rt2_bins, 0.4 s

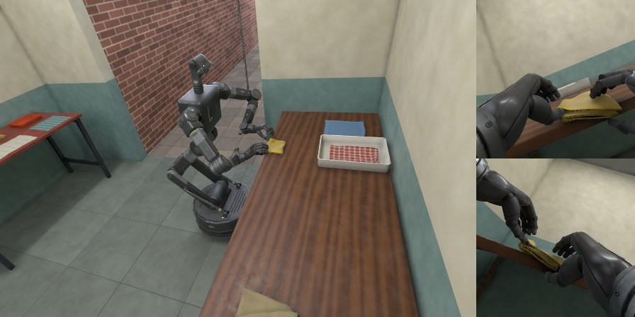R 421 -6 4, 84 44 -31, 34 1 94, 47, tips 15 16 124, 21 78 125, 4 78 125, -12 79 121, -28 81 109. L 433 87 48, 77 -36 -52, -56 0 -83, 24, tips 15 -27 124, 21 -67 125, 4 -66 125, -13 -67 122, -27 -69 109. Base. Camera 829 -1388 986, -33 74 -58, 94 31 -13

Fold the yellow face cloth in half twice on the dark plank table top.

0 128 128 128 128 128 128 131 128 128 128 128 128 128 128 128 128 128 128 128 128 128 128 132 127 127 134 175 136 179 128 129 128 128 127 128 128 127 128 128 127 128 128 127 128 128 128 128
